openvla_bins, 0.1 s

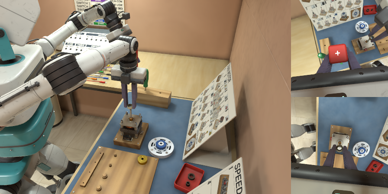R -64 31 933, 0 83 55, 96 15 -22, 24. L -51 -159 1035, 45 84 30, -42 50 -75, 42. Camera 716, 0 -83 -55

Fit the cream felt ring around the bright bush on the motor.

128 129 129 128 128 128 0 128 128 128 128 128 128 63
